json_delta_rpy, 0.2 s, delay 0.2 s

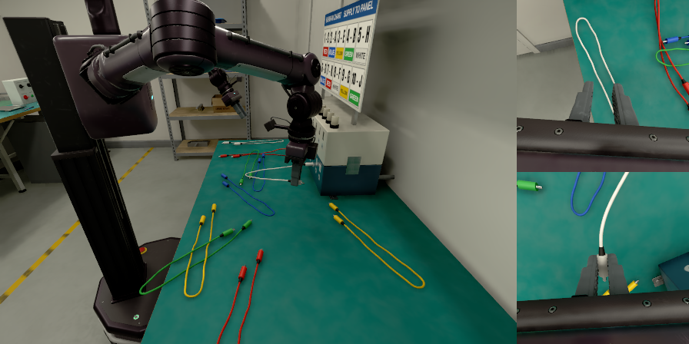R 484 -377 108, -4 4 -100, 66 75 0, 11. L 520 253 140, 45 -35 -82, -62 -78 0, 23. Base. Camera 189 -916 449, 29 84 -46, 94 -34 -2

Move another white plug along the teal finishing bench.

{"right": {"position": {"x": -6.1, "y": -41.7, "z": -15.7}, "rotation": {"roll": -0.4, "pitch": -0.1, "yaw": 7.6}, "grip": 0.00}}
